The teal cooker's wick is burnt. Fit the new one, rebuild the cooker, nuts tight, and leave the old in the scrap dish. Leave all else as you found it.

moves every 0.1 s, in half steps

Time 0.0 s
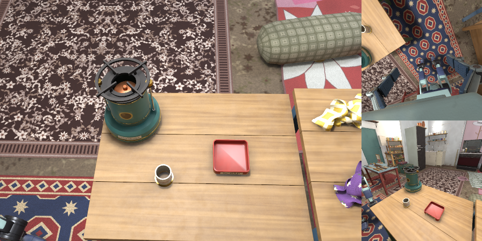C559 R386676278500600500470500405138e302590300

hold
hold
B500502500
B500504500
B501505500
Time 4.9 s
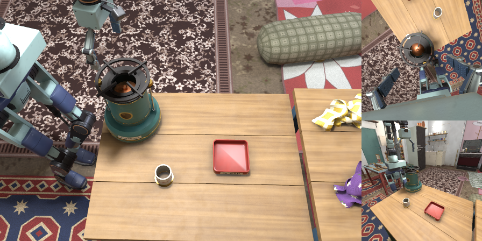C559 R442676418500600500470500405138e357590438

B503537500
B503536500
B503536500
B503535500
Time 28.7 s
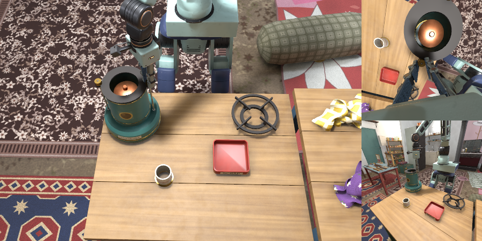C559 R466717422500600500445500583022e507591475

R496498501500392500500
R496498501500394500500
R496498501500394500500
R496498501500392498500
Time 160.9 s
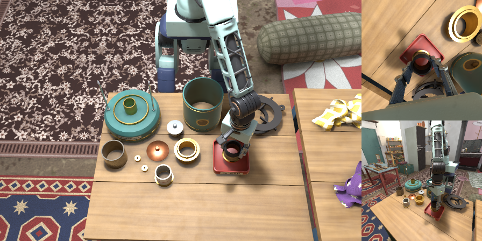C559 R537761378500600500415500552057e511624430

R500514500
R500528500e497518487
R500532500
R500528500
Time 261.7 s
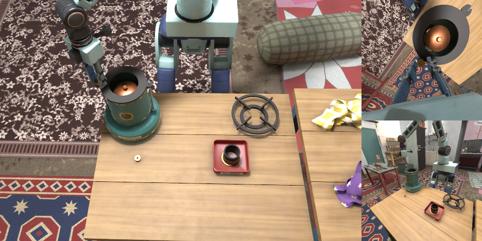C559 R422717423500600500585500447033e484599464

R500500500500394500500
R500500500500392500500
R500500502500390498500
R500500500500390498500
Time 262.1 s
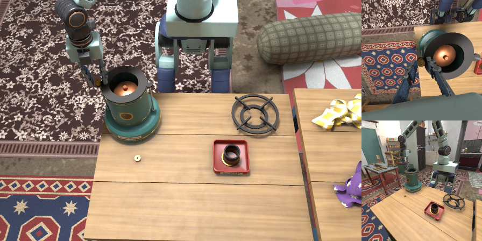C559 R423717423500600500597500526034e481598467

R500500500500390500500
R500500500500390500500
R500500500500392500500e481498520
R498500500498392500500
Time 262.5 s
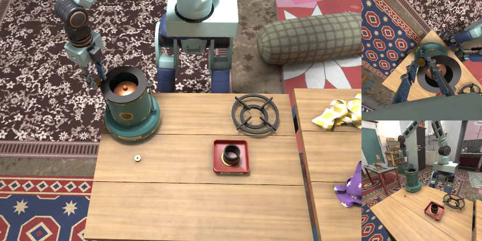C559 R423717423500600500545500589033e478597470

R500500502499392498500
R500500500500392498500
R500500500500392500500
R500500500500392500500
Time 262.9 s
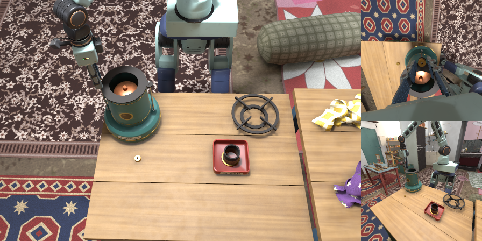C559 R423717423500600500474500597033e475597474

R500500502500392500500
R500500500500392500500
R500500500500390500500
R500500500500390500500
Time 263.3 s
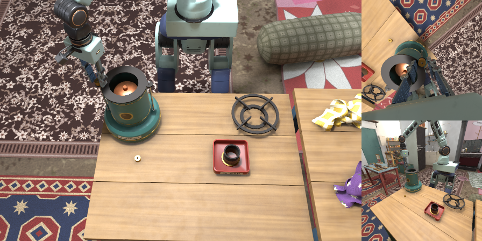C559 R423717423500600500407500537034e472597477

R500500500500390498500e479504517
R498500500500390498500
R498500501500392500500
R500500500500392500500
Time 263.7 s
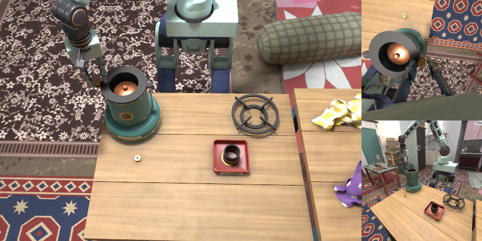C559 R422717423500600500406500465033e468598480

R502500500500390500500
R500500500500390500500
R500500502500390500500
R500500500500390500500e474508522
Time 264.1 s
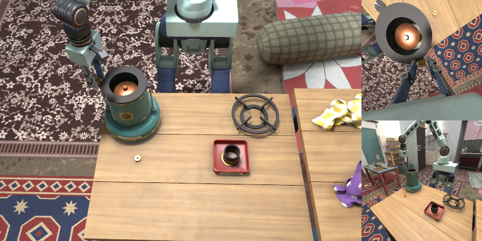C559 R423717423500600500473500404034e465599484

R500500500500390498500
R498502500500394498500
R498500500500412500500
R500500500500434500500
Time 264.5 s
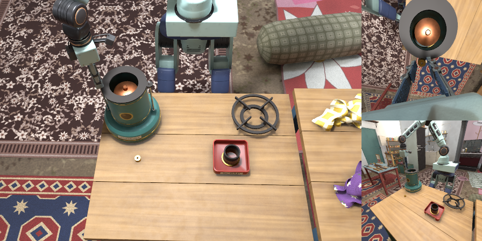C559 R422717423500600500548500412034e459601488

R500500500500462500500
hold
hold
R502500500500502500467
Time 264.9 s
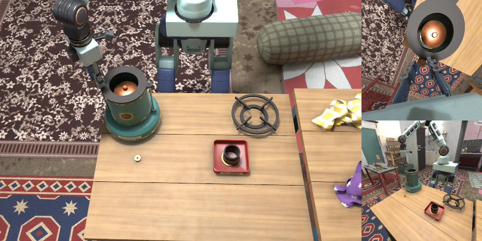C559 R422717423500600500562500421034e458601489

hold
R500500500500500500500
hold
hold
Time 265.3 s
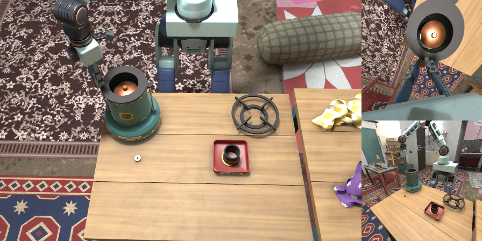C559 R423717423500600500562500421021e459601489

hold
R498500501500502500500
R498500501500522500500
R498500501500548500500
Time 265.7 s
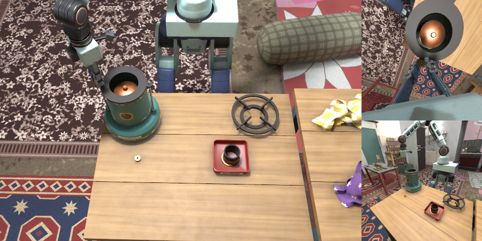C559 R423717423500600500559500420020e459601488

R500500502500576500500
R500500502500598500500
R500500502500608502500
R500500502500610502500
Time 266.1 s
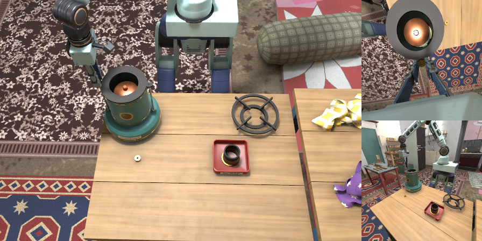C559 R423717423500600500492500400020e463599485

R500500502500610500500
R500500502500610500500
R500500502500610502500
R500500502500610500500
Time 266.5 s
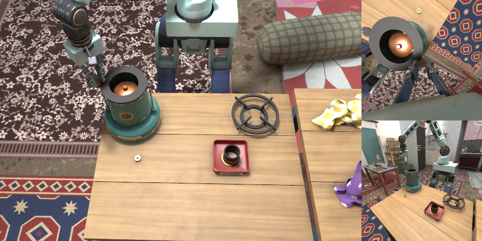C559 R423717423500600500421500439020e468598481

R500500502500610500500
R500500502502608500500
R502500500502610500500e513498489
R502500500502610500500
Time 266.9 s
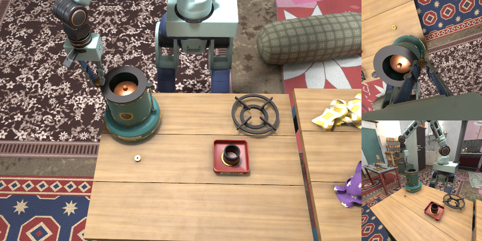C559 R422717423500600500402500518020e471598478

R502500500500610500500
R502500500500608500500
R502500500502608500500
R502500500502610500500
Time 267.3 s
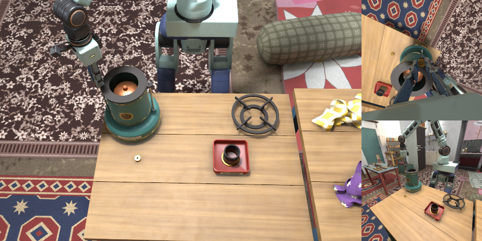C559 R422717423500600500448500585020e474597474

R502500500502610500500
R502500500502610500500
R502500500502610500500
R502500500502610500500
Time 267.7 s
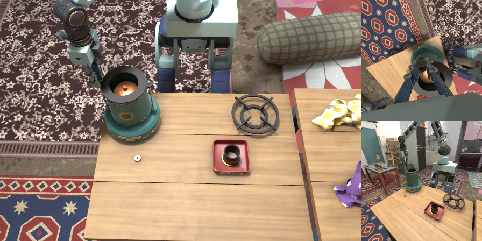C559 R422717423500600500528500596020e477597471

R502500499502608500500
R502500499502606500500e511502488
R502500499502610500500
R502500499500610500500
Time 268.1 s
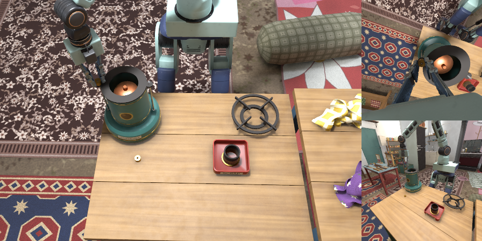C559 R422717423500600500590500543020e480598468

R502500499500608500500
R502500499500610500500
R502500499500610500500
R502500499500608500500
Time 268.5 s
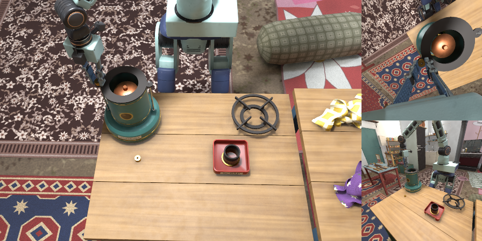C559 R422717423500600500593500462020e484599464

R502500499500588500500
R502500499500568500500
R502500499500538500500
hold
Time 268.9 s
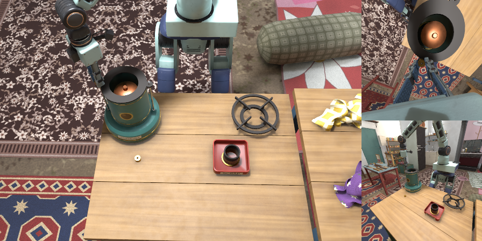C559 R422717423500600500562500422020e486599461

hold
R502500499500500500513
hold
hold
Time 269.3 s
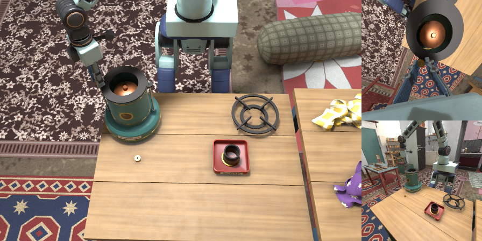C559 R423717423500600500561500421028e486599461

hold
R500500500500496500500
R500500500500476500500
R498500501500452500500
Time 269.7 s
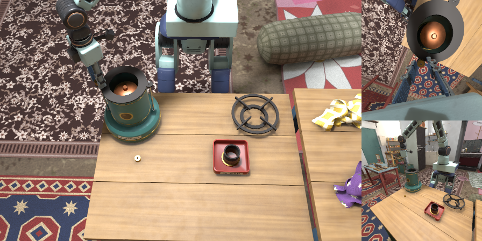C559 R423717423500600500567500426034e486599462

R498500501500424500500
R500500500500402500500
R500500500500394500500
R500500500500392500500
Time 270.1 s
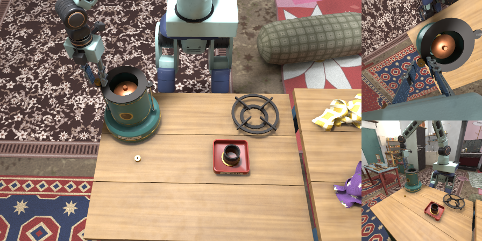C559 R423717423500600500597500475034e483598465

R500500500500392500500
R500500500500390500500
R500500500500390500500
R500500500500390498500
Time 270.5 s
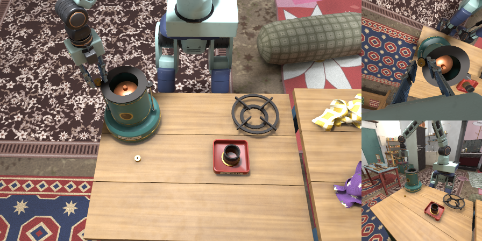C559 R423717423500600500578500563034e480598468

R500500500500390498500
R498500500500390500500
R498498500498392500500
R500500502500392500500e481498520
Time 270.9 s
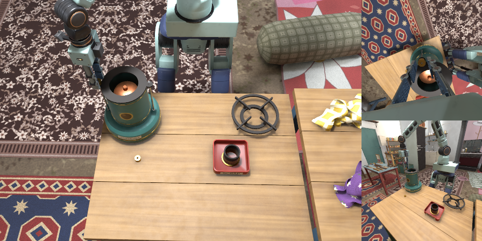C559 R422717423500600500505500600034e477597471

R500500502500392500500
R500500500500390498500
R500500500500390498500
R500500500500392500500
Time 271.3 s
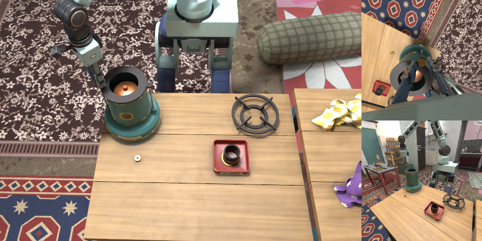C559 R423717423500600500437500578034e473597475

R500500500500392500500
R500500500500390500500
R500500500500390500500
R500500500500390500500
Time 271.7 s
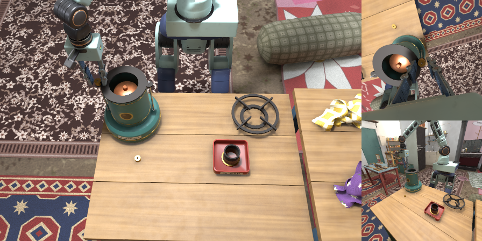C559 R422717423500600500400500495034e471598478

R500500500500392498500
R500500500500390498500e477506519
R500500500500390500500
R500500502500390500500
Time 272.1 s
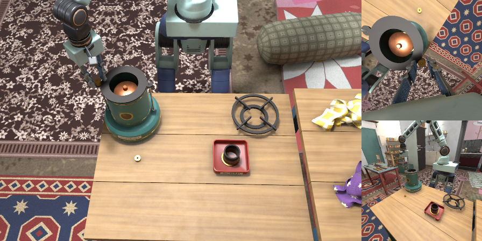C559 R423717423500600500428500430033e467598482

R500502500500390500500
R498502500500390500500
R500500500500390498500
R500498500500394498500
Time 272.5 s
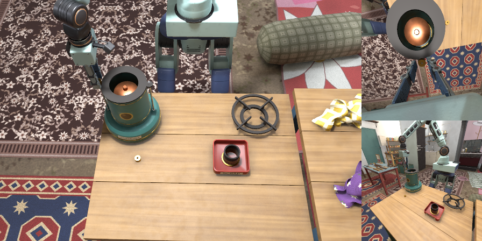C559 R423717423500600500514500401034e463600485

R500500500500412500500
R500500500500434500500
R500500500500462500500e487506511
hold
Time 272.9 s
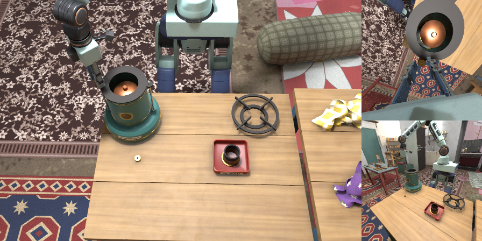C559 R422717423500600500561500421034e459601488

hold
R502500500500500500467
hold
R500500500
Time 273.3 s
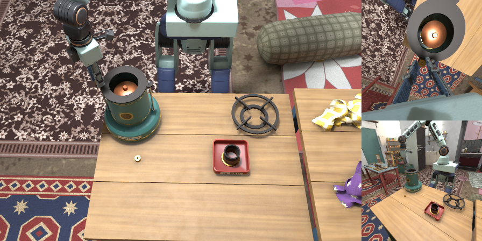C559 R423717423500600500562500422022e459601488

hold
hold
hold
R498500501500504500500
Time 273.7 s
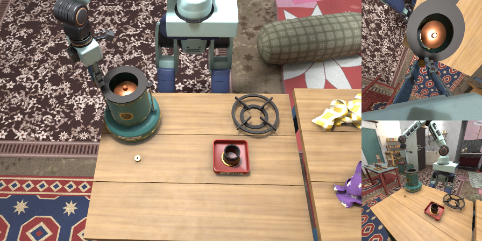C559 R423717423500600500562500422020e459601488

R498500501500524500500
R498500501500548500500
R498500501500576500500
R498500501500596500500
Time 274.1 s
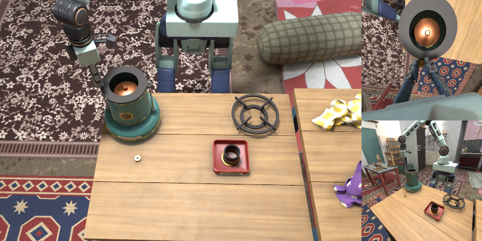C559 R423717423500600500532500405020e461600486

R498500501500606502500
R498500501500610502500
R498500501500608502500
R500500502500610500500
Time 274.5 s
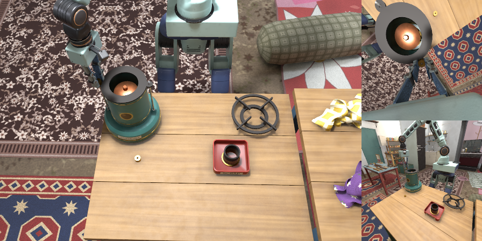C559 R423717423500600500454500411020e466599482

R500500502500612500500
R500500502500610500500
R500500502502610500500
R500500502502608500500
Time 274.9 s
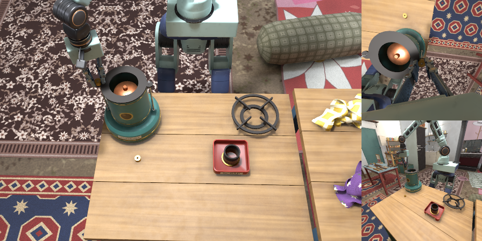C559 R423717423500600500406500465020e470598478

R500500502502606500500
R501500502502608500500
R501500502502608500500
R501500502502608500500e511498488
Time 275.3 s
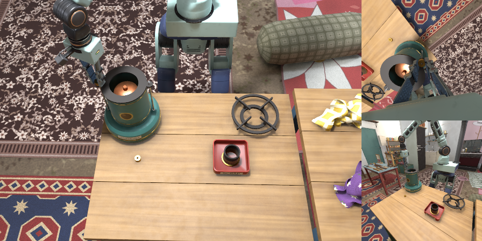C559 R422717423500600500410501544020e473598475

R502500500502608500500
R502500500502610500500
R502500500502608500500
R502500500502606500500
